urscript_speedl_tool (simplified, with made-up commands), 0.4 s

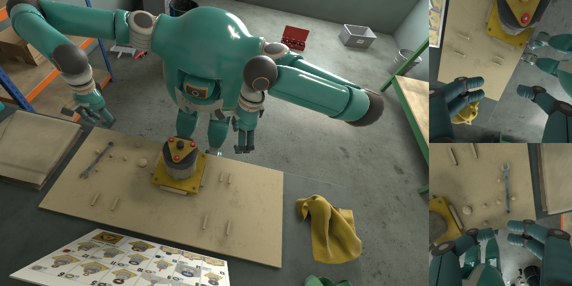R -305 584 466, 0 100 0, -91 0 41, 20, tips 0 -19 129, 12 18 131, -12 18 130. L 129 512 387, 0 100 0, -14 0 99, 50, tips 0 34 131, 12 -33 132, -12 -33 132. Base. Camera 766, 10 81 58, 99 -12 0

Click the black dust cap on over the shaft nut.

halt
